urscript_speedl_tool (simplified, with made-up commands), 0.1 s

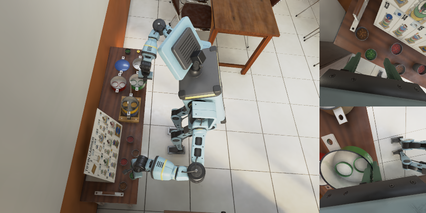R 27 1504 1023, 0 100 0, 100 0 -4, 4. L -32 1461 292, -25 97 -6, -22 0 98, 67. Base. Camera 1586, 9 88 47, 100 -10 0

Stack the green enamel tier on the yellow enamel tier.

right: speedl(in_tool([0.002, 0.000, -0.223, 0.00, 0.00, 0.00]), a=5)
right: rq_move(255)
left: speedl(in_tool([0.000, 0.000, 0.000, 0.00, 0.00, 0.00]), a=5)
left: rq_move(100)
set_base([0.000, 0.000, 0.00])
